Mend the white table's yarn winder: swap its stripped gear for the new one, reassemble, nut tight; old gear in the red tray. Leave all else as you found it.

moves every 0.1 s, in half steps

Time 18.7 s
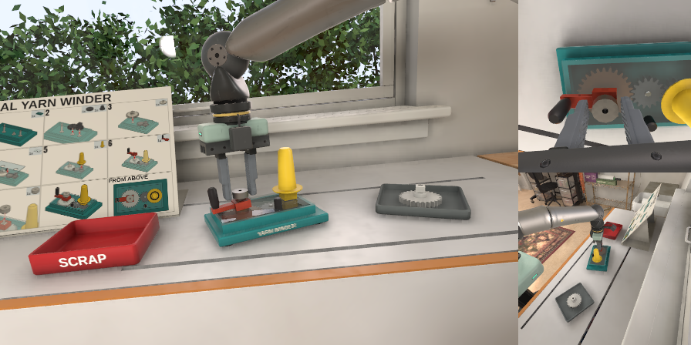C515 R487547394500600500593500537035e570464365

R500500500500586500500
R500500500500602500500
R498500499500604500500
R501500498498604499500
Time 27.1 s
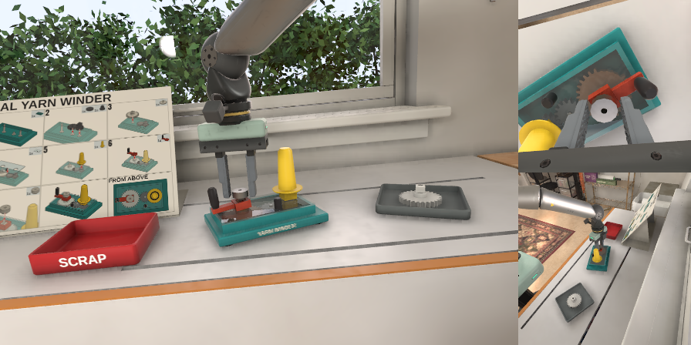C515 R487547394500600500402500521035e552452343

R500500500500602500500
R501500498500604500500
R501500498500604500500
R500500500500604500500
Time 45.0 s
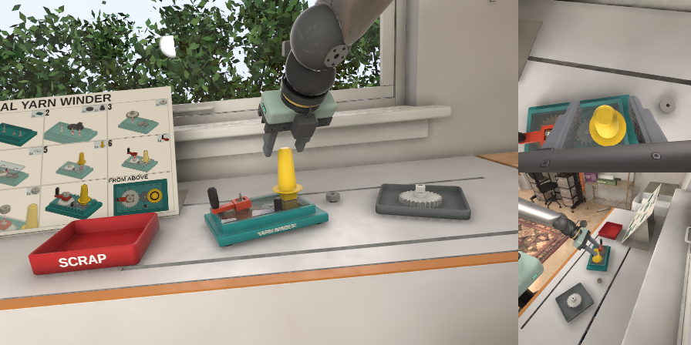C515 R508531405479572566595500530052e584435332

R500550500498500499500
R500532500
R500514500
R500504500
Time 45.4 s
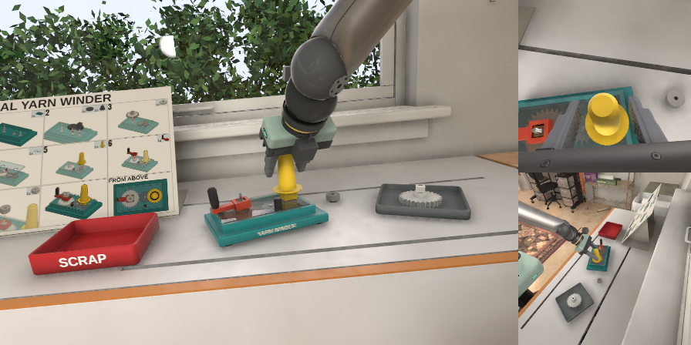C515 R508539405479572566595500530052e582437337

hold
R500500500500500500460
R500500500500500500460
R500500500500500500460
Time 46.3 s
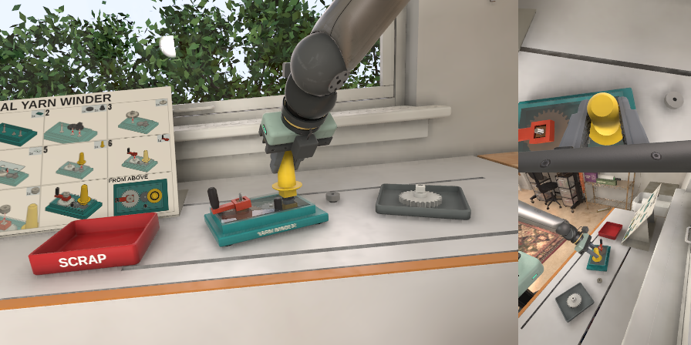C515 R508537405479572566595500530029e582437336

R500480500
R500488500
hold
hold
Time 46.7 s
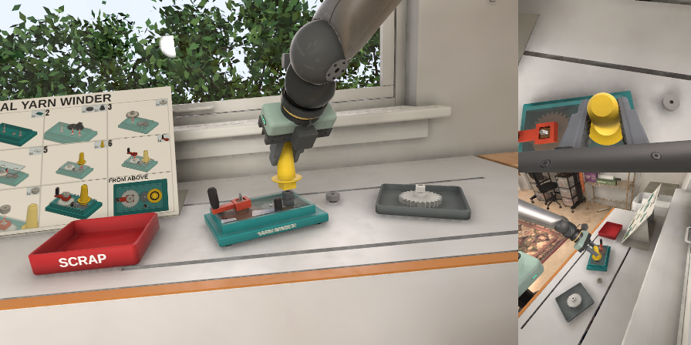C515 R508534405479572566595500530029e583435334

hold
R489494514500498500500
R473488530500496500500e498514527
R454494550500492500500e494528549
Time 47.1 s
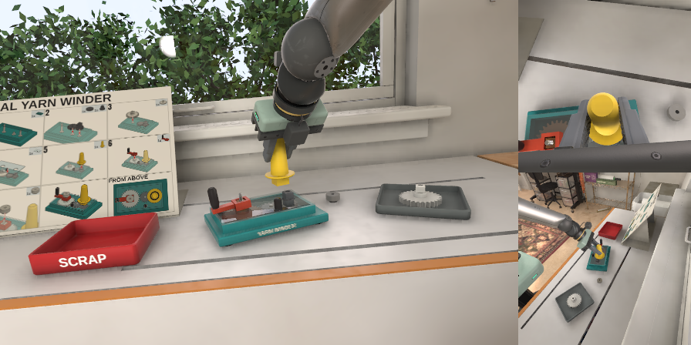C515 R504533410478572565595500533029e583437337

R440500567502488501500
R432508574502486501500
R432512574502486501500
R432516576502486501500
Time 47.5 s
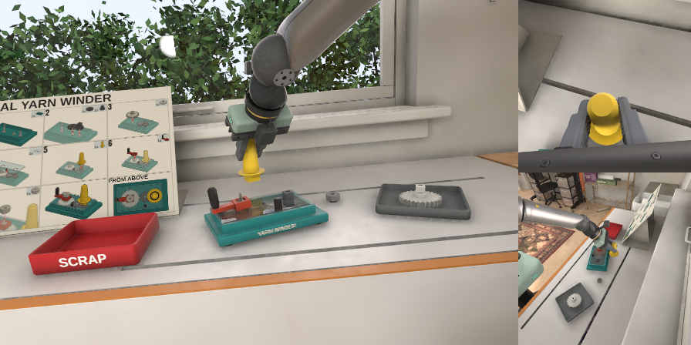C515 R489535426471572563591500542029e578448352

R432518576502486501500
R432526574502486501500
R436534569502488501500
R451542553502490501500
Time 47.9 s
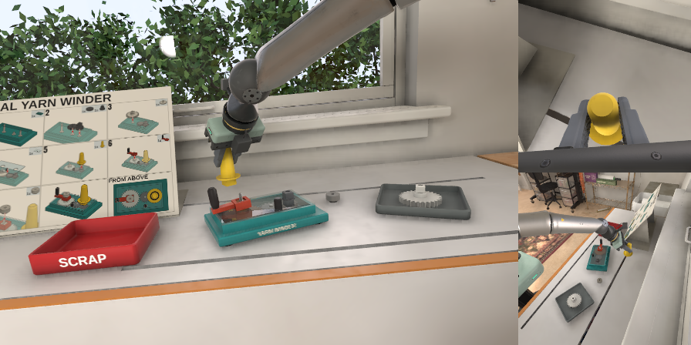C515 R475542442465572560586500550029e570464365

R467544535
R483536517
R492526504500498500500
R500510500
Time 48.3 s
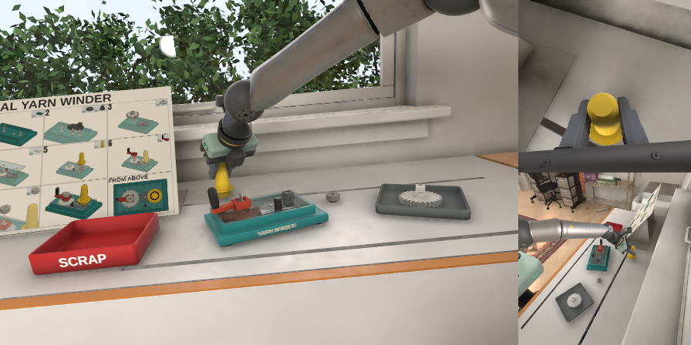C515 R471549445464572559585500552029e566472369

hold
hold
hold
R500500500500500500523
hold
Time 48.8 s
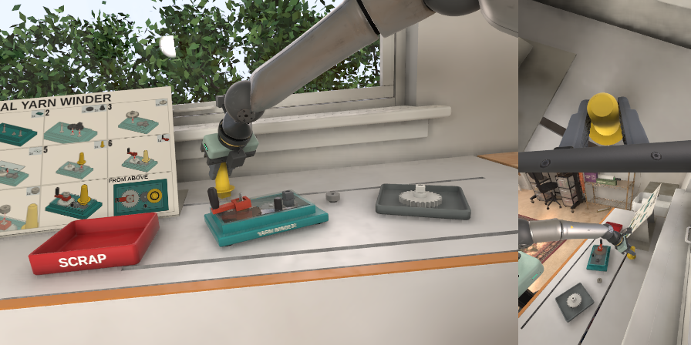C515 R471549445464572559585500552029e566472369

hold
hold
R500498500
R501482498e509496502
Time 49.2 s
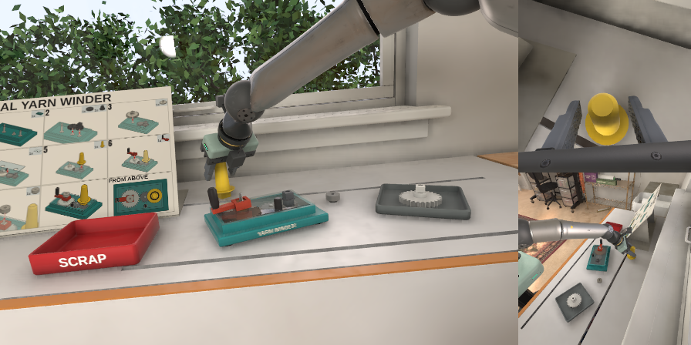C515 R471548445464572559585500552052e566472369

R501458498
R501432493
R500416482500502500500
R502414466500504500500
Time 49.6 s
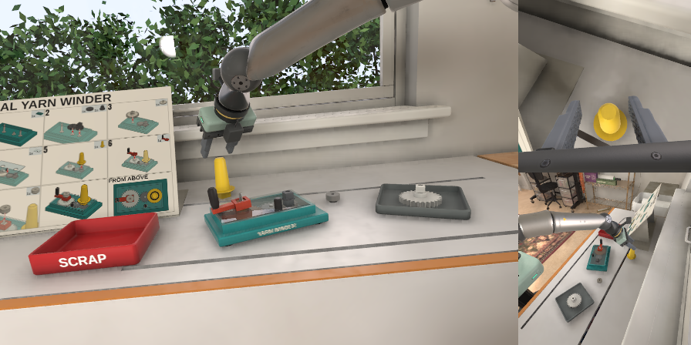C515 R472533442464572560586500551052e569466367

R503424448500506500484
R505446427500508500500
R507474413500510500500e506446448
R508502405503510500500e501454452
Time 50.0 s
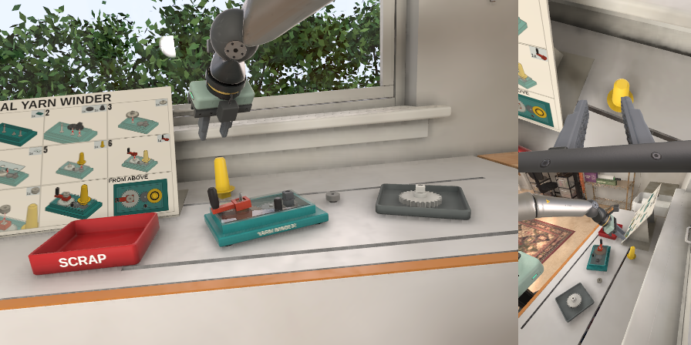C515 R473523425468571562589500546036e571454356

R506520404503510500500
R506528407500510500500
R508532408500510500500
R508534411500510500500
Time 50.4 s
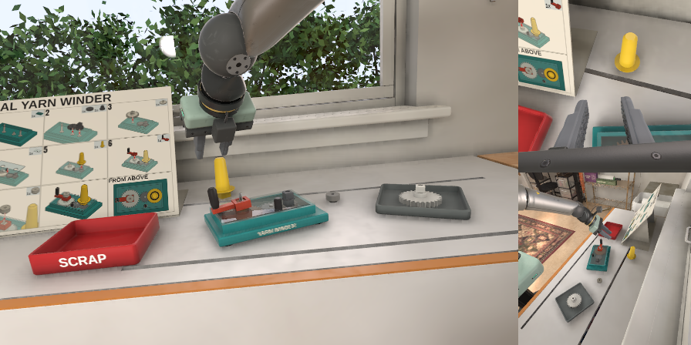C515 R475529404472570566592500539036e569446346

R506534417500508500500
R505530440498506499500
R502522463498504499500
R501514483
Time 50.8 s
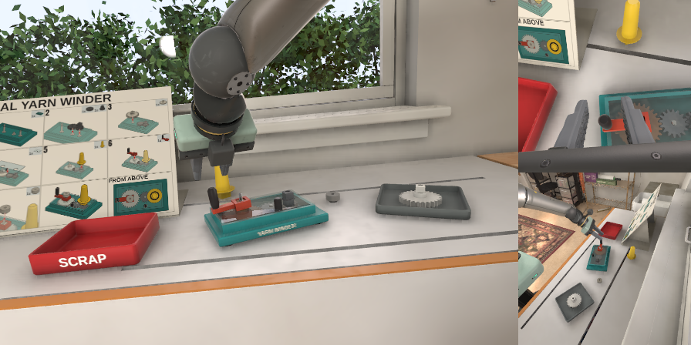C515 R476535392475571566594500535036e565444341

R502506494500502500500
R500500500
hold
hold
hold
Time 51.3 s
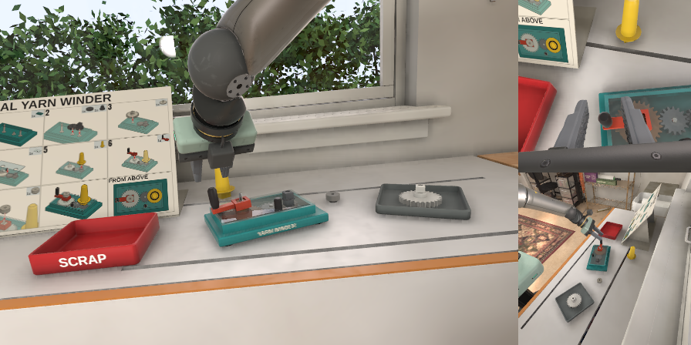C515 R476535392475570567594500534036e565444341

R500514500
R500528500
R497536500
R500538500498500499500
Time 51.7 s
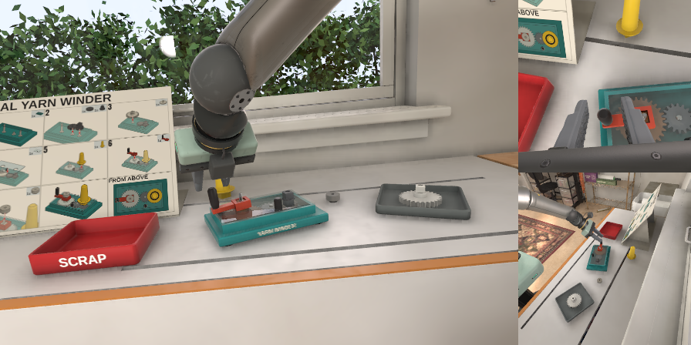C515 R475540392475570567594500535036e563446343

R502532501
R500522500
R498512499
Re502506507
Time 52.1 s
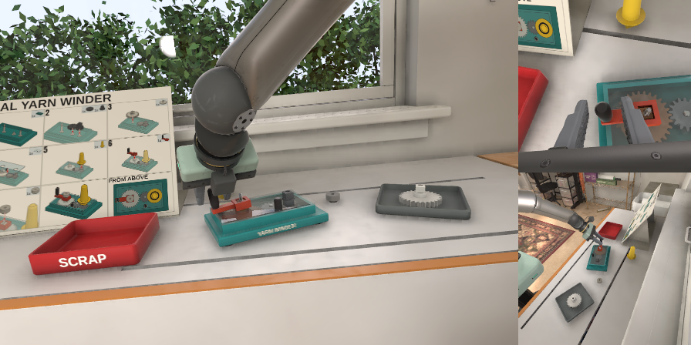C515 R475546392476571566594500534036e561449345

hold
R500500500500500500464
hold
hold
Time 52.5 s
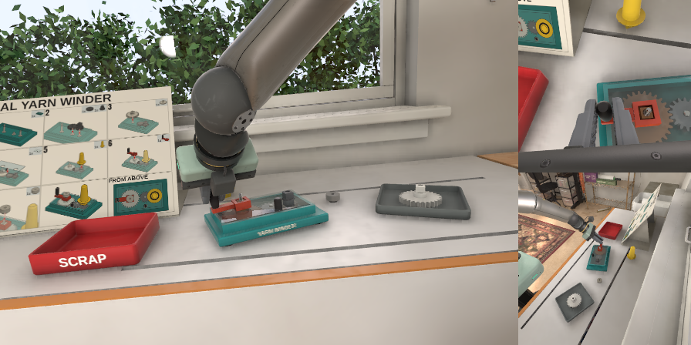C515 R476545392476571566594500534015e561449345

hold
R500502500
R500488500
R500470500
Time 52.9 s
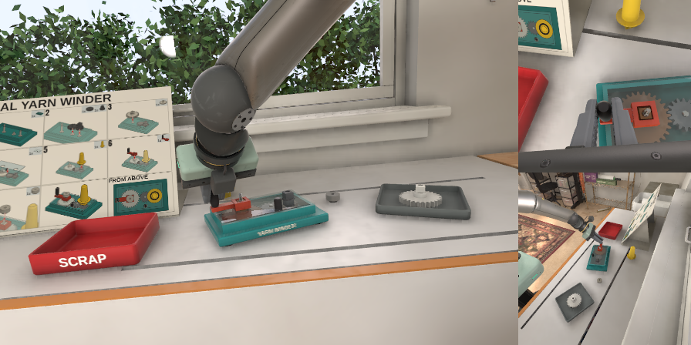C515 R476544392476571566594500534015e562449345

R500462500
R500466500
R499480502
hold
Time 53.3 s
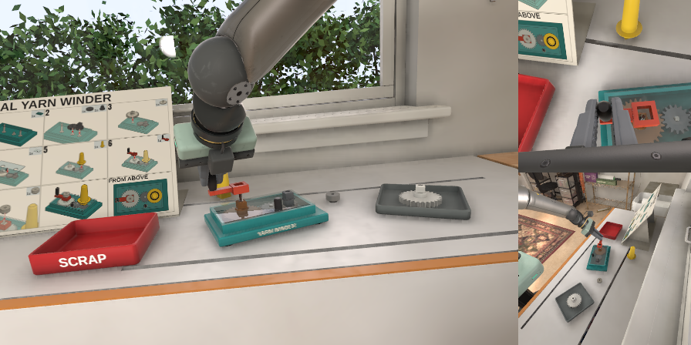C515 R476537392476571566594500534015e564446342

R500500500
hold
hold
hold
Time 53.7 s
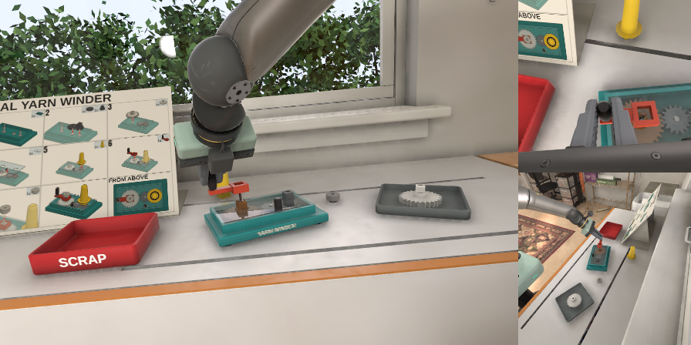C515 R476537392476571566594500534015e564446342

R493496515500496500500
R485494537500490500500
R476508561500484500500
R468526577502480501500
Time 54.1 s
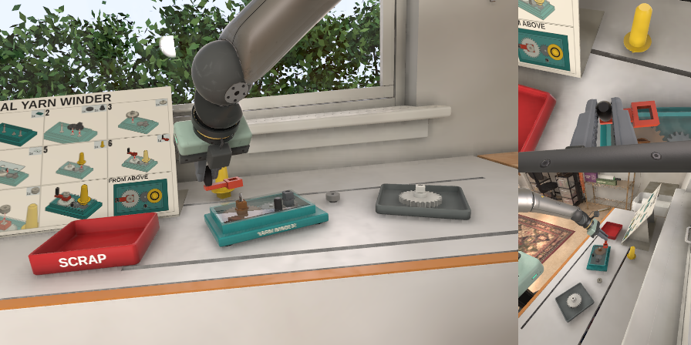C515 R471538402470571564590500543015e564448346

R466544583502478501500
R469552576500478500500
R477556556500484500500e489552551
R488556534502492501500e490544538
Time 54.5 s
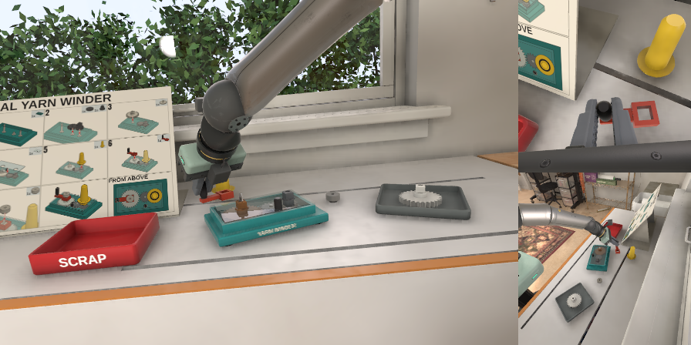C515 R466550417462571559584499554015e562460358

R493544515502496501500
R497528503
R500512500
R500504500
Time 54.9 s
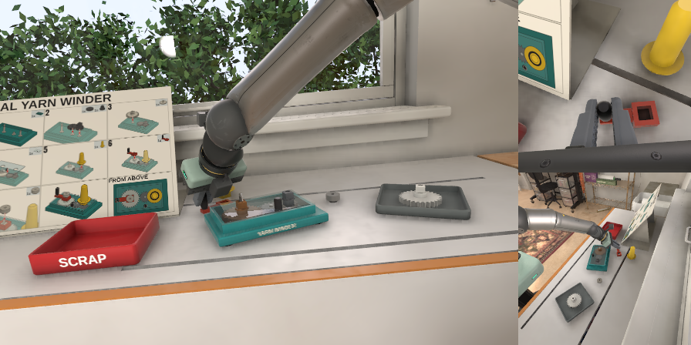C515 R465555418461570560583499555015e560464361

hold
hold
R500500500500500500500
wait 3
R500500500500500500522
hold
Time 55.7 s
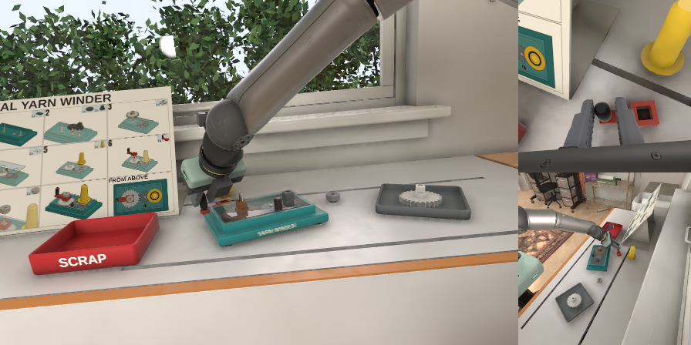C515 R465555418461570560583499555036e560464361

hold
hold
R500494500
R503476497499500502500
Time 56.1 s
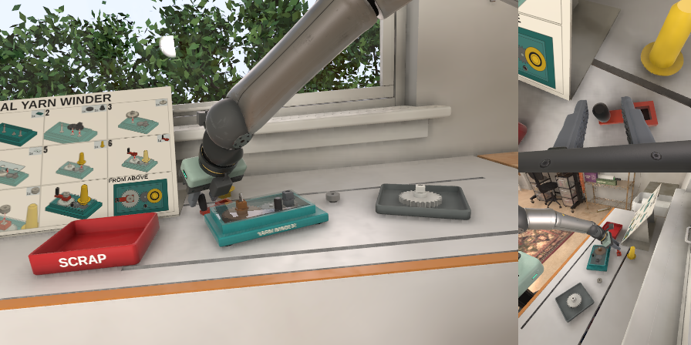C515 R465554418461570560583499555037e560463361

R513458490497502500500
R533442478498506499500
R553442466500508500500
R571456455500512500500
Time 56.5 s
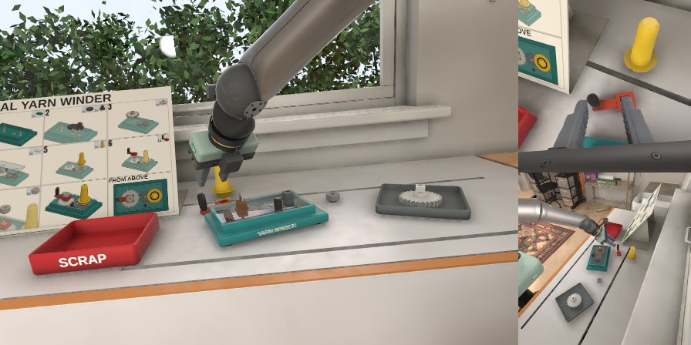C515 R474542412464570561586500551037e567453354

R580474447500514500500
R585486443500514500500e543448447
R585496443498514499500
R583502446498514499500
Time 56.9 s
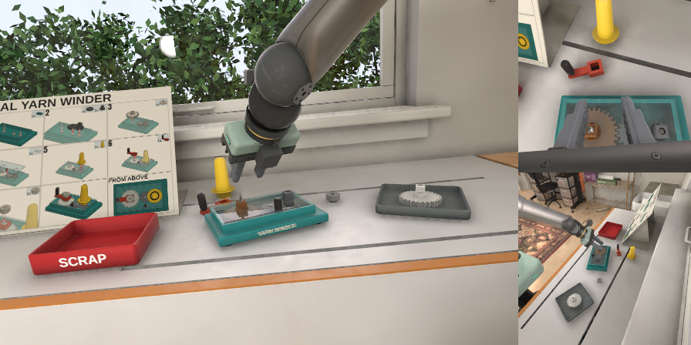C515 R493539399470571564591500542037e576441342

R573504451500512500500
R553508466500508500500
R532510480498506499500
R515506491
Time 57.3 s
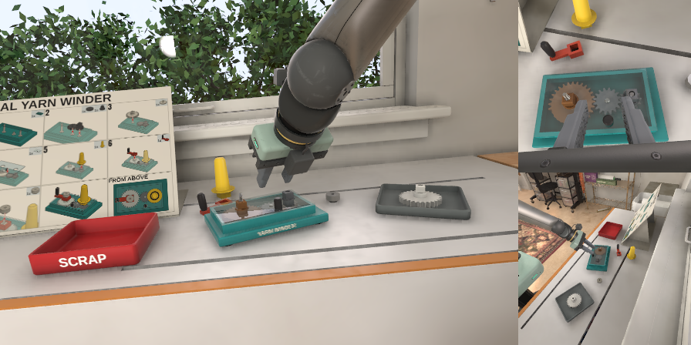C515 R503540393474571566593500537037e580436334

hold
R500502500
hold
R500508500
R500526500
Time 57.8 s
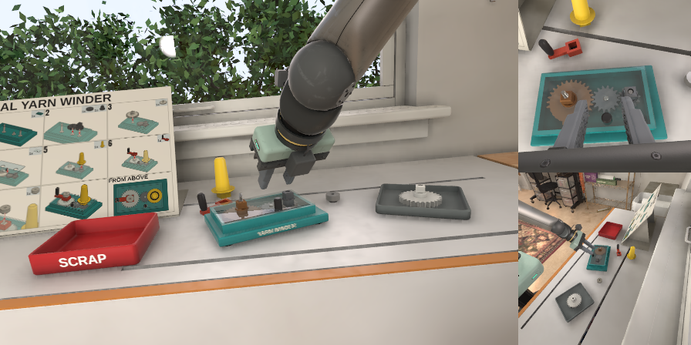C515 R503541392474571566593500537037e580436334

R500542500501500498500
R499540502
R500530500
hold
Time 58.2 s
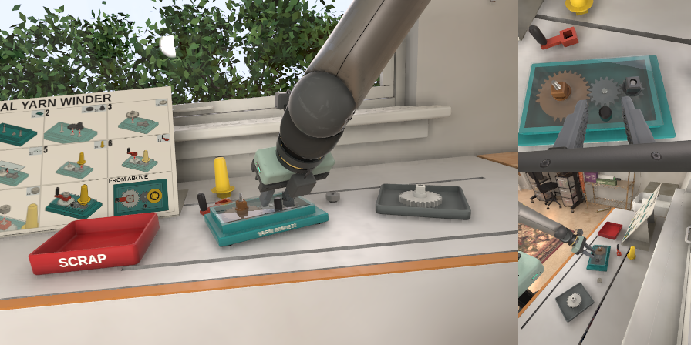C515 R503549393475571566593499537037e576440340

R500504500
R500500500
R500500500500500500464
hold
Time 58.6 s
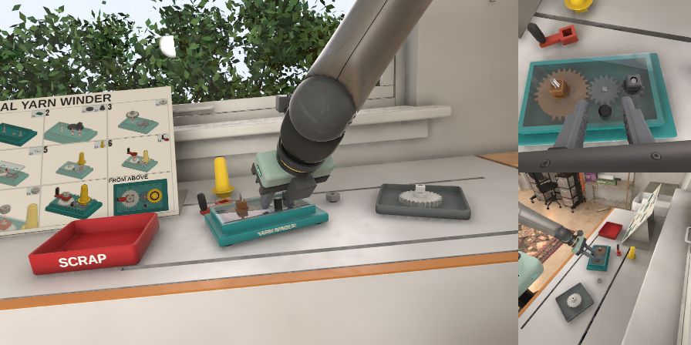C515 R503550393475571566593499537035e576440340

hold
hold
R500496500
R500486500
